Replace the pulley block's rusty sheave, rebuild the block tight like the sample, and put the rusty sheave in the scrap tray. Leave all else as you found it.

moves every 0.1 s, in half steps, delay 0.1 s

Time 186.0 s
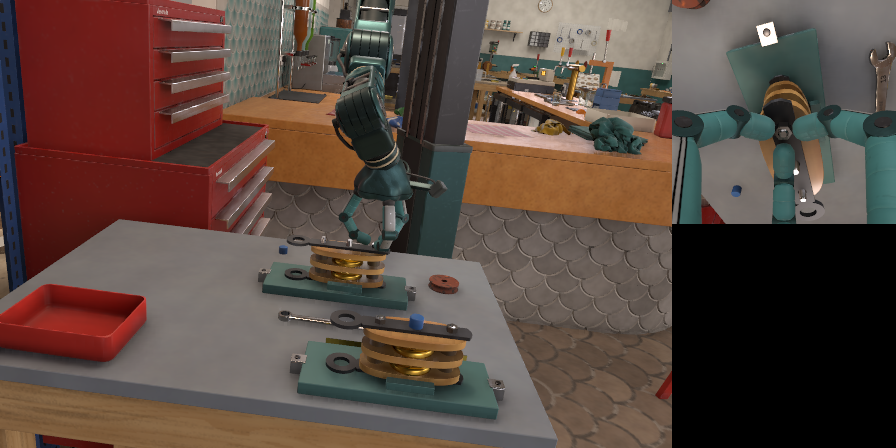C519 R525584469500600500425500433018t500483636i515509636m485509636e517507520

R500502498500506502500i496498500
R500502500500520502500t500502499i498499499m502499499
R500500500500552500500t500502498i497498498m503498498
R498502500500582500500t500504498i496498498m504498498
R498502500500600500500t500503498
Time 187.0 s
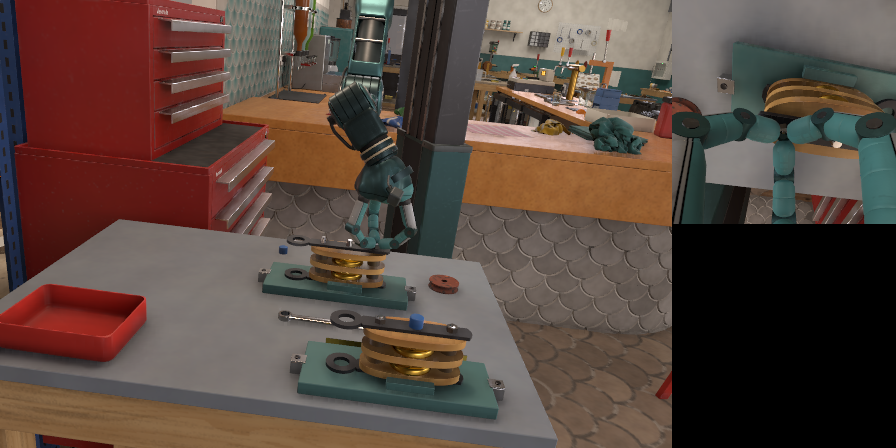C519 R526584469500600501413500550009t500487636i511506635m489507636e516529541

R500502500498612500500t500506496i493496495m507496494
R500502500500608500500m508495494
R500502498500574500500t500507496i492495494m509495493
R500502498498530500500
Ri491495493m510494492
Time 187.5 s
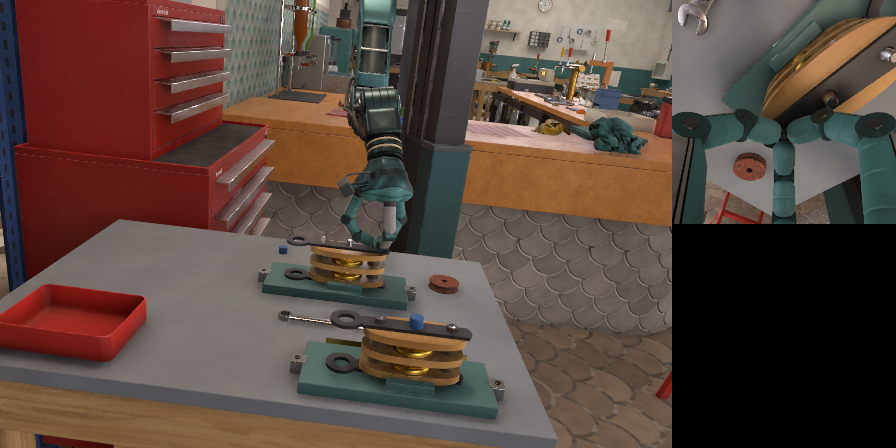C519 R526584469500600500479500598008t500488635i510506635m489507636e522536552

R500502498500500500500t500507496i490494492
Rm511493491
Rt500506496i491495493m510494493
R500500500t500502498i496498497m504498497
R500500500500496500500t500499500i501500500m499500500
R498500500502462500500
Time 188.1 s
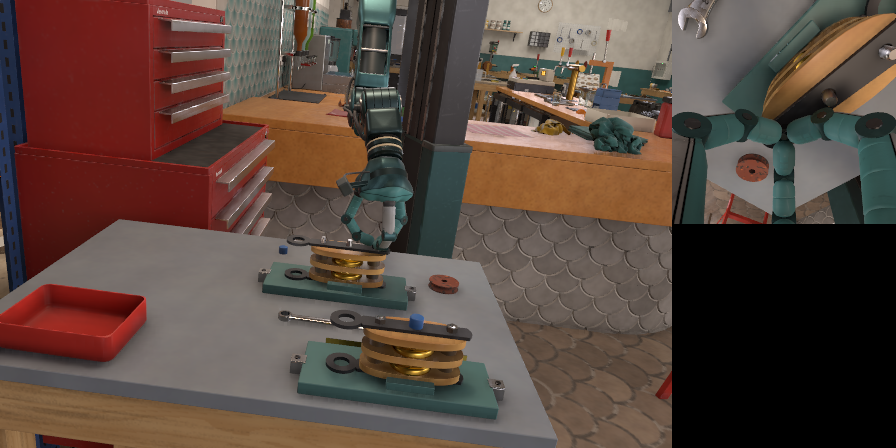C519 R526584469500600500480500598008t500488636i510506635m489507636e522536552

R498500500502418500500t500498500i502501500m498501500
R498500500500392500500t500497500i503502500m497502500
R500500500500386500500t500496500i503502500m497502500
R500500498500386500500m498501500
R500498498500386498500
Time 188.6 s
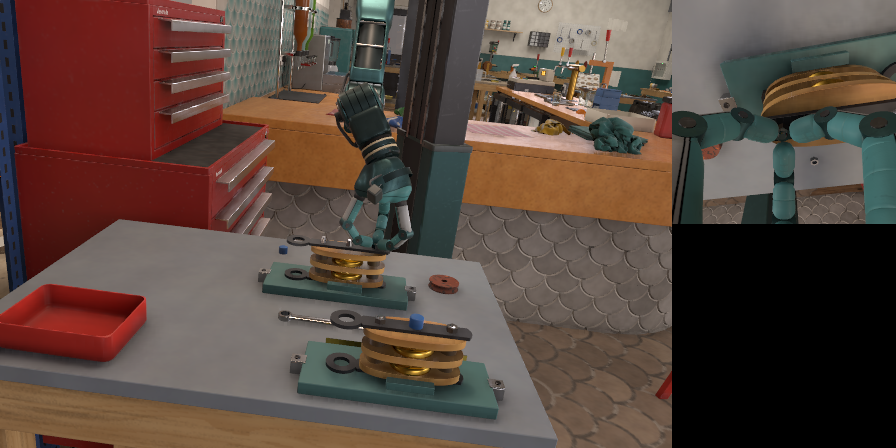C519 R525584469499600501421499561014t500485635i513508635m486508636e518532545

R500498498500386498500i501501501
R500500498500386500500m500500501
R500500498500394500500t500499501
R500498500500402500500
R500498500500422500500
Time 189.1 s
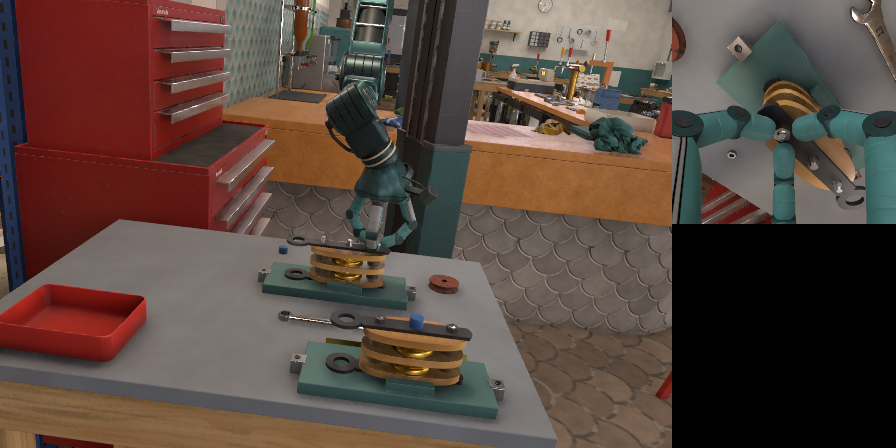C519 R525584469500600500407500464017t500483636i515508636m485509636e515516528

R502500502502458500500
R502500502502486500500
R500500502500498500500
hold
hold
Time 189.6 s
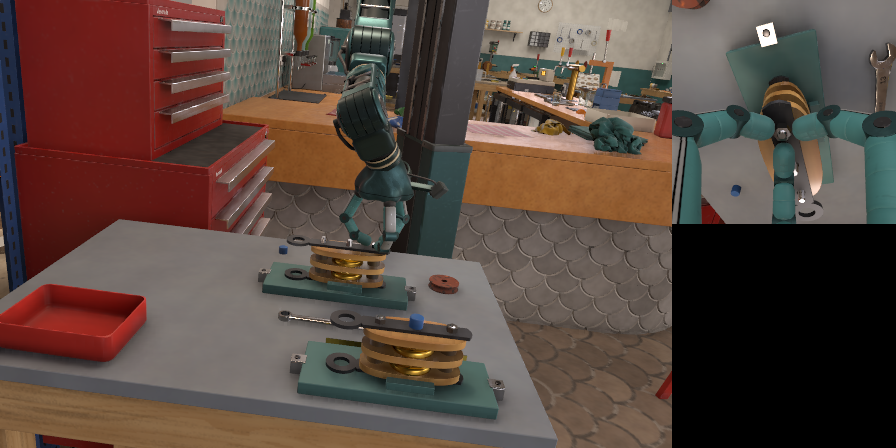C519 R526584469500600500426500433018t500482637i515508636m485509637e517506520

hold
R500502500500498500500t500505500i496498500m504498500
Rm505497500
R500502500500506500500t500503500i498499500m502499500
R500502500500520500500t500503498i495497497m505497496
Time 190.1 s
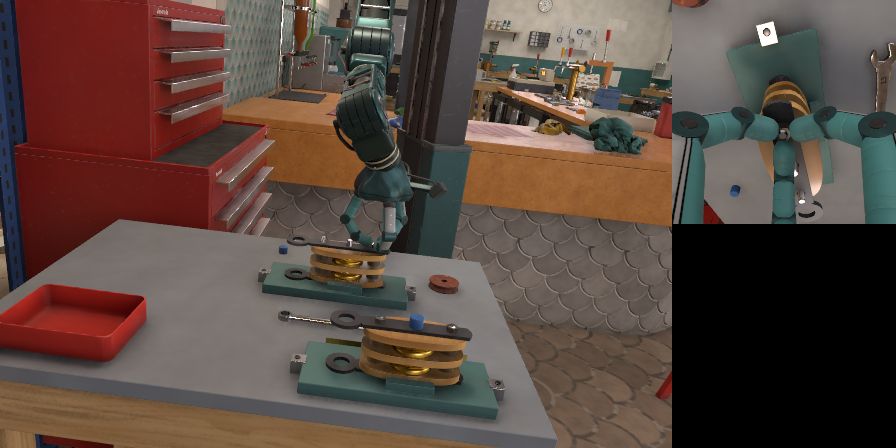C519 R526584469500600500426500433011t500486637i512507636m488507637e517505519

R498500500500550500500i497498498
R498500498500580500500t500503498i496498497
R500500500498598500500i497498498m504498498
R500502500498606500500t500504498
R500502500500610500500i496498498m505497498
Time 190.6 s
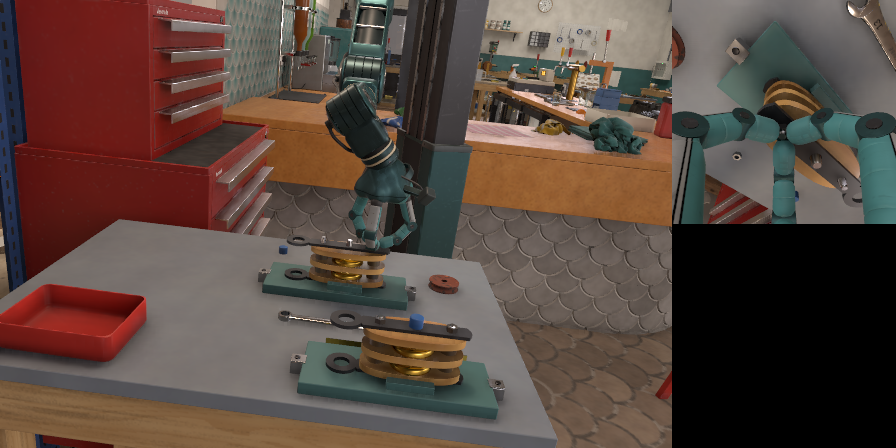C519 R525584469499600500401499488008t500487636i510506635m489506636e515519530

R500502500500612498500t500505497i495497497m506496496
R500502500498614500500
R500502500498614500500i494496496m507496495
R500502498498612500500t500506496i493496495m508495494
R500502498500608500500
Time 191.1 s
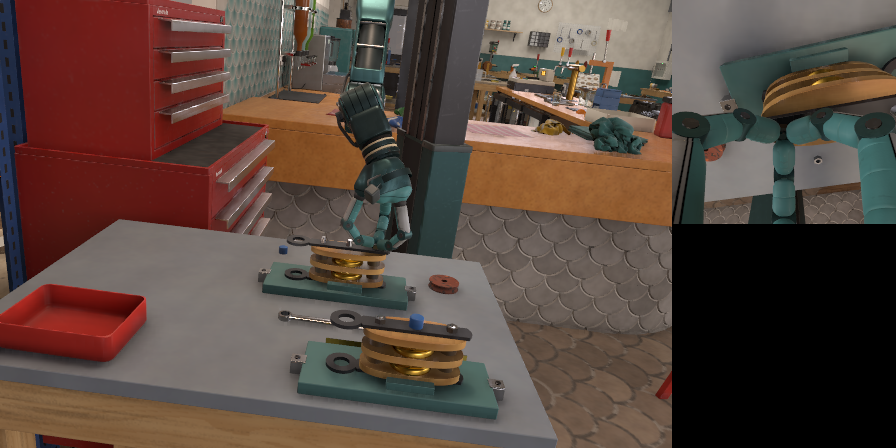C519 R525584469500600501439500579008t500487636i510506635m489506636e518533547

R500502498498578500500t500507495i492495494m509494493
R500502496498536500500m510494493
Rt500508495i491495493m510494492
Rm511493492
Rt500507496i492495494m509494493
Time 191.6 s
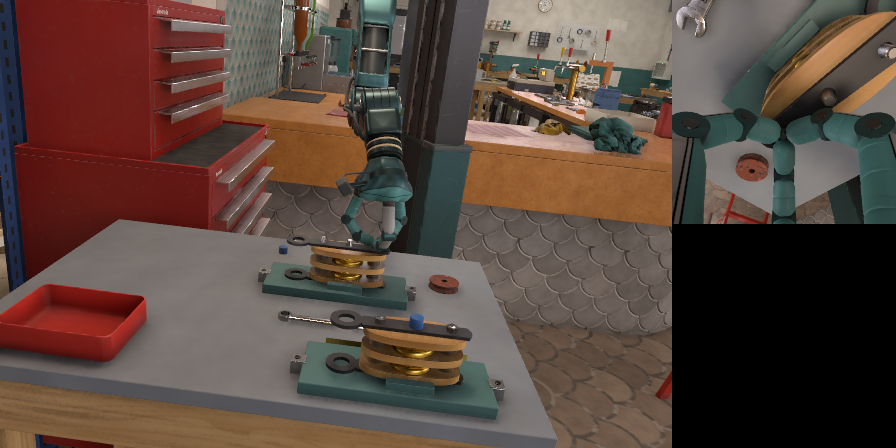C519 R526584469501600500480500598008t500487636i510506635m489506636e522536552

R500500496t500503498i496498497m505497497
R500500498t500499500i501500500m501500500
R500500498502466502500m499501500
R500500498502420502500t500497500i502501500m498501500
R498500498500394500500t500497500i502501500m497502500
R498500498500386498500t500496500i503502500m497502500
R500500498500384498500t500498500
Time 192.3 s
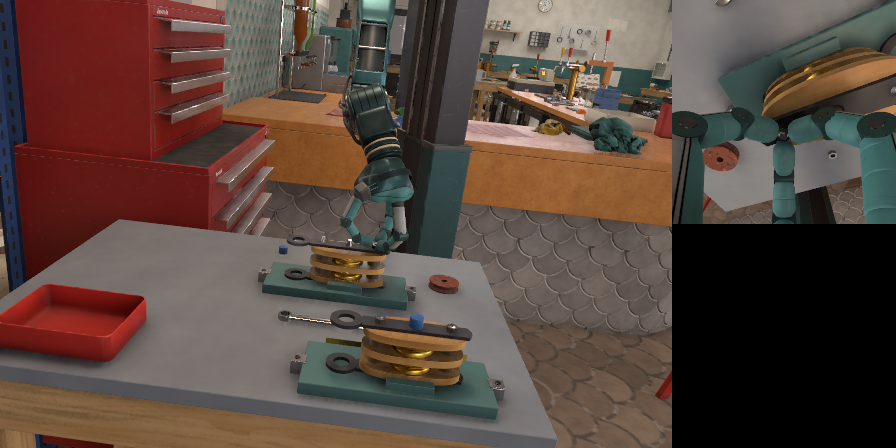C519 R525584469499600500438499578012t500485636i512507635m488507636e519534548

R500498498500384498500m498501500
R500500500500386500500t500499500i502501500
R500498500500386500500i501501501
R500498500500394500500
R500498498500404500500t500500501
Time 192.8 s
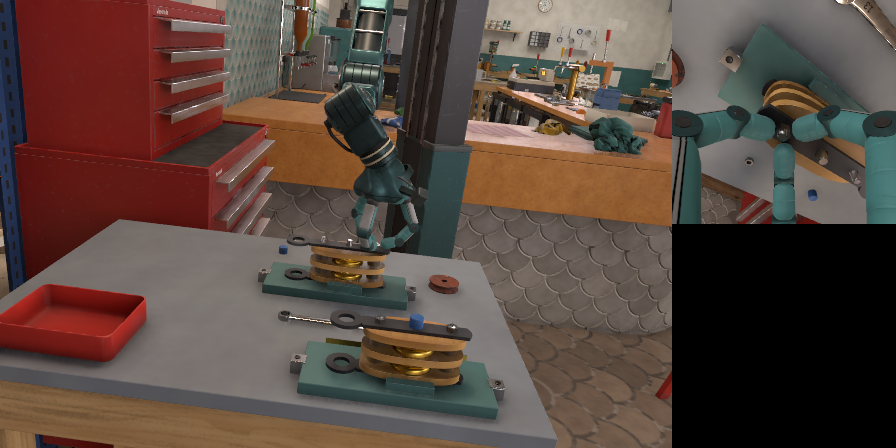C519 R525585469499600500401499484018t500483636i515509636m485509636e515521532

R502500500502418500500
R502500502502452500500
hold
R500500502500498500500
hold
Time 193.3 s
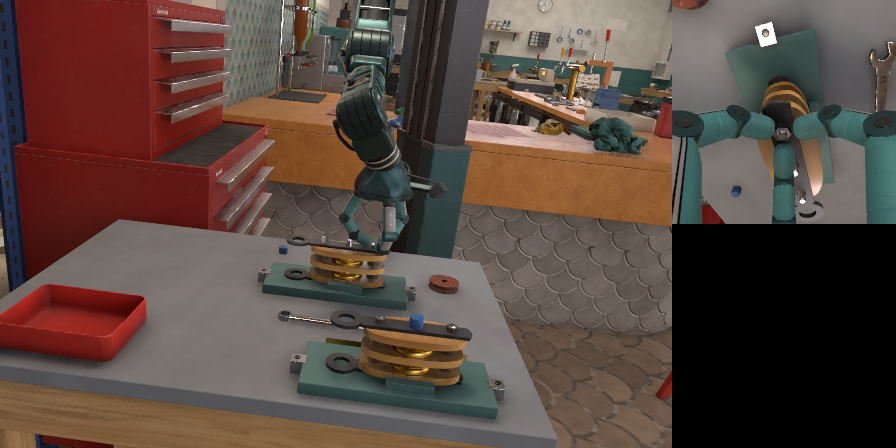C519 R526584469500600500425500433018t500482637i515509637m485509636e517506520

Rt500504500i497498500m502499501
R500502500500500500500t500505500i496497500m504498501
R500504500t500505500m504498500
R500502500500506500500t500503498i496498497m504498497
R498502500500522500500i496498497m504498497
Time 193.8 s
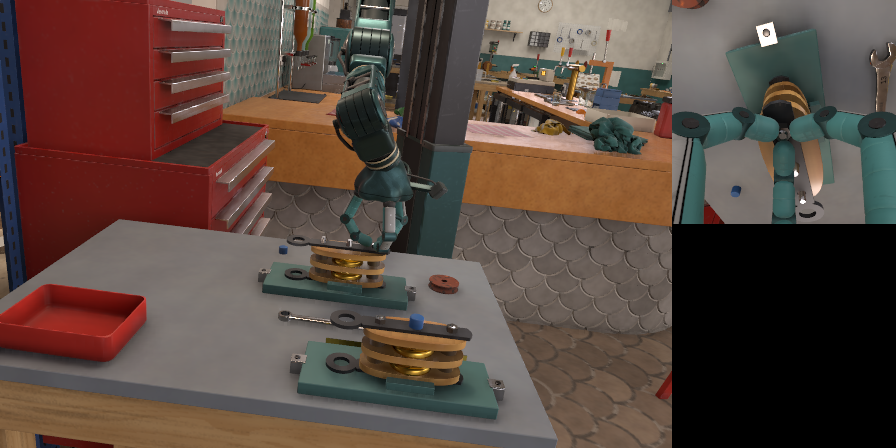C519 R526584469500600500426500433011t500487637i512507637m487507637e517506520

R498502500500556500500t500503498i496498497m504498497
R498502498500586500500
R498502500500602500500t500504498
R498502500500610500500i496498498m504497498
R500502500498612500500t500505497i496497497m505497497
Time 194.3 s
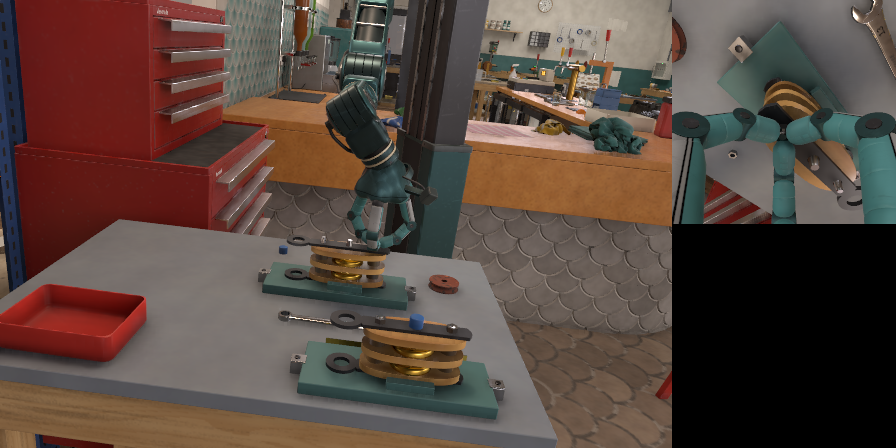C519 R525584469499600500400499493008t500487636i510506635m489506635e515523535

R500502500498612500500i495497496
R500502500498612500500t500506497i494496496m506496496
R500502500500612500500m507496495
R500502500498612500500t500506496i493496495m508495494
R500502500498606500500t500507496i492495494
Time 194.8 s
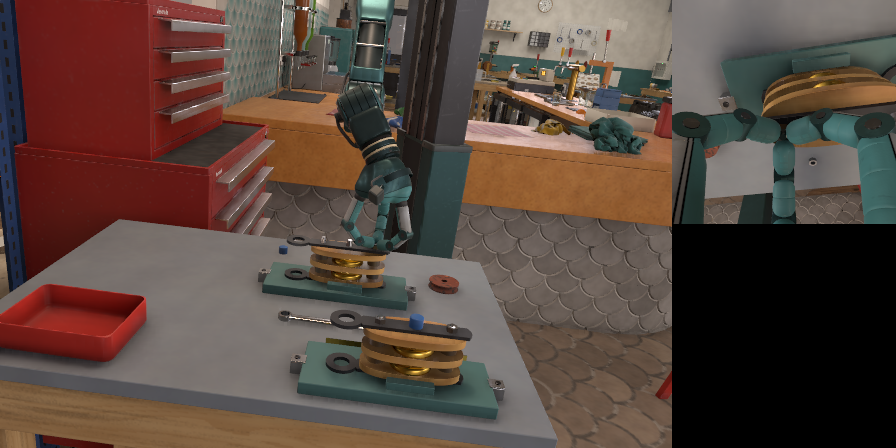C519 R525584469500600501442499581008t500487636i510506635m489506636e520535549

R500502498498570500500t500507495m509494493
R500502498498528500500t500508495i491495493m510494493
hold
R500502496500500500500
Rt500507495m509494493
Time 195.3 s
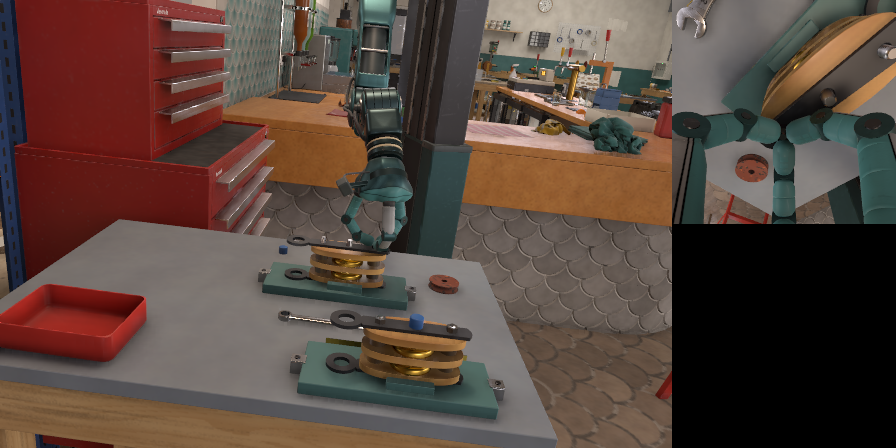C519 R525584469500600499480501598008t500488636i510506635m489506636e522536552

Rt500506496i493496495m507496495
R500500498t500502499i497498498m503498498
R500500498500494500500t500499500i501500500m499500500
R500500498502458500500i501501500
R500500498502414500500t500497500i502501500m498501500
R500500498500390500500t500497500i503501500m497502500
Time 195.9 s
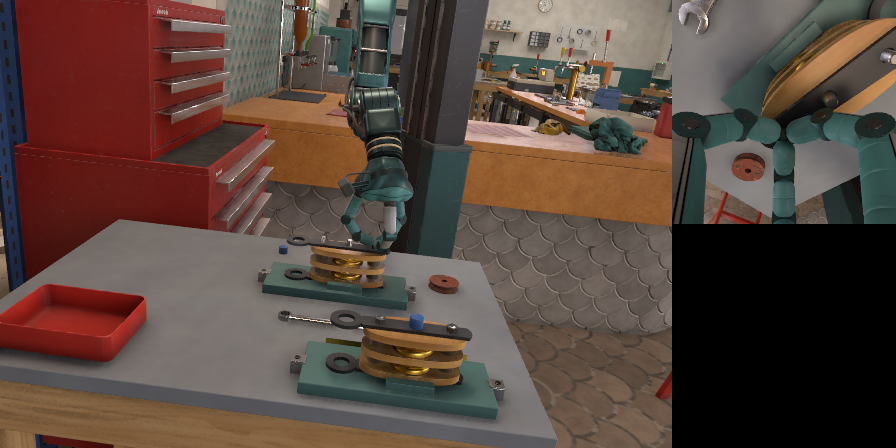C519 R526584469500600500469500595009t500487636i511506636m488507636e521536551

R498500500500384500500t500496500i503502500m497502500
R498498500500384500500i503502500
R500498498500386498500
R502500498500386498500i502501501
R500500498500388500500
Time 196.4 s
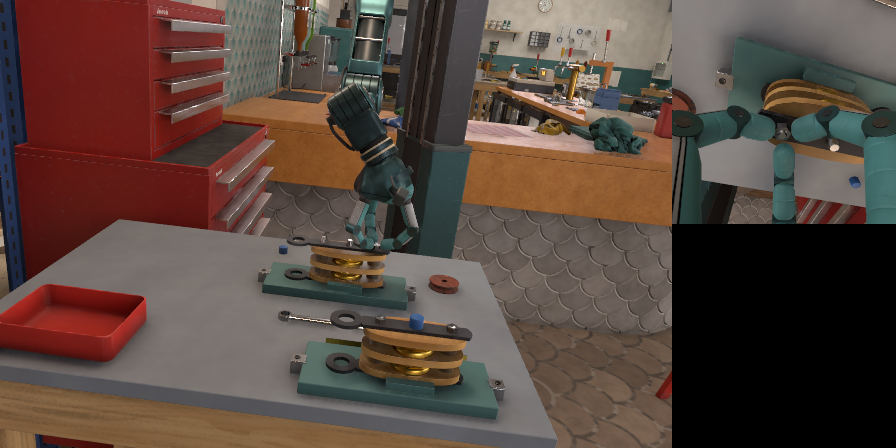C519 R525584469500600500401500512017t500483636i514508636m485509636e515524535

R500498498500396500500m500500501
R500498498500404500500
R502500502502424500500
R502500504502458500500
R500500502
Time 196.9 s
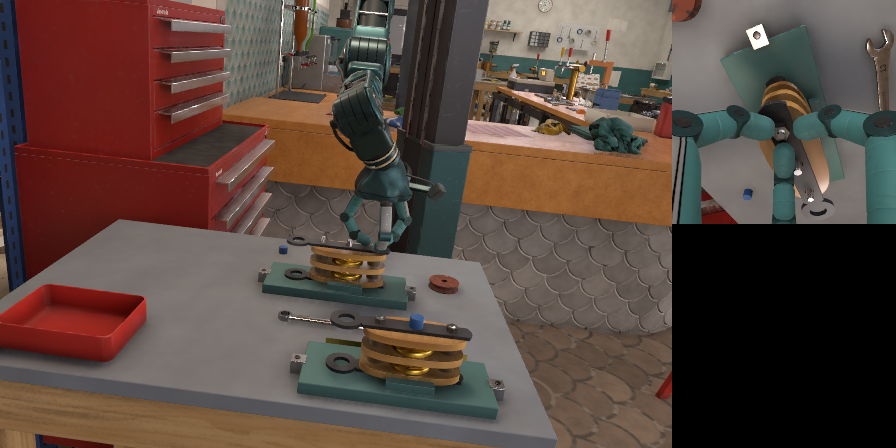C519 R526584469500600500424500435018t500482636i515509636m485509637e517506520

hold
hold
hold
R500502500500500500500t500501501i499499500m502499500
Rt500505501i496498500m505497500
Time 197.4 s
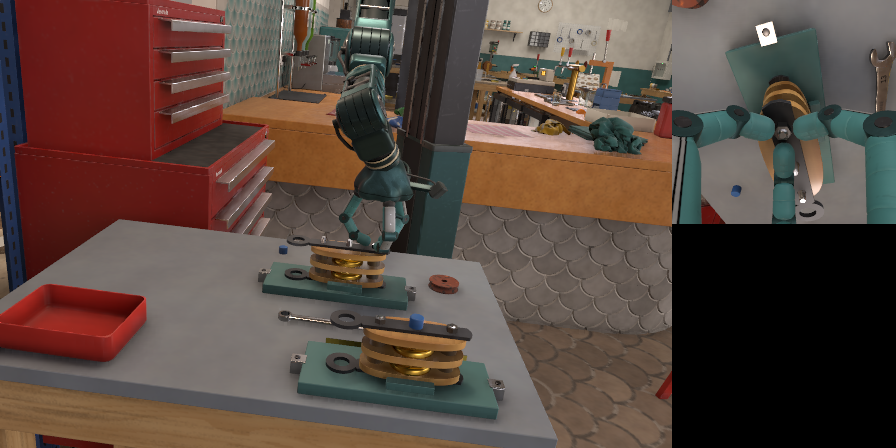C519 R525584469500600500425500433018t500482636i515509636m485509637e517506520

R500502500500506500500t500505500
R500500500500520500500t500502498i497498498m503498497
R498500500500552500500t500503497i495497496m505497496
R498500500500584500500t500502498i497498497m503498497
R500502500498602500500t500504499i497498498m504498498
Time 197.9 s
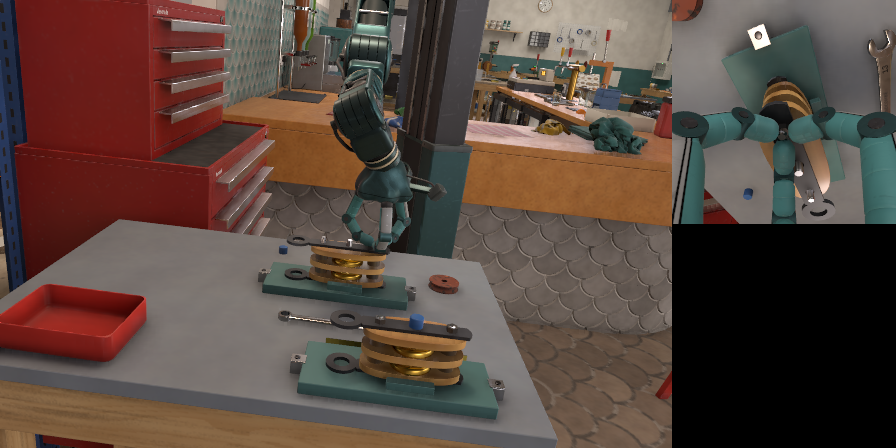C519 R525585469500600500415500448010t500486636i511506635m489506636e516511523

R500502500498608500500i497498499m505497498
R500502500500610500500t500504498i496498498m505497497
R500502500500612498500t500504498i495497497m506496496
R500502500498612500500
R500502500498612500500t500505497i494496495m508496494
